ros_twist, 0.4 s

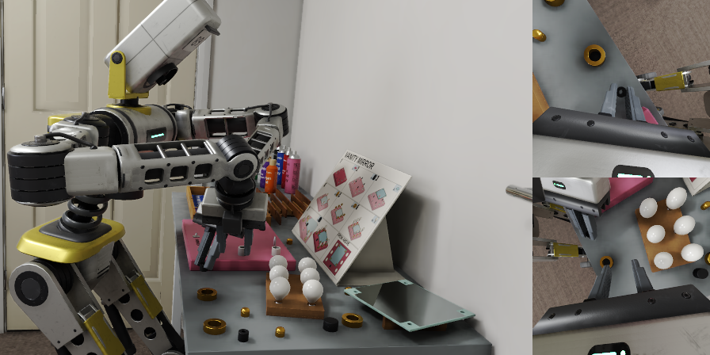R 371 -236 120, -6 47 -88, 99 11 0, 36. L 286 -136 42, -19 -44 -88, -92 40 0, 16. Base. Camera 573 -1149 430, -16 97 -18, 98 18 8

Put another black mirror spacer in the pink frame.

right_twist: {linear: {x: 0.000, y: 0.000, z: 0.000}, angular: {x: 0.00, y: 0.00, z: 0.00}}
right_gripper: {position: 0.036}
left_twist: {linear: {x: -0.007, y: 0.114, z: 0.123}, angular: {x: 0.00, y: 0.00, z: 0.00}}
left_gripper: {position: 0.010}
cmd_vel: {linear: {x: 0.000, y: 0.000}, angular: {z: 0.000}}
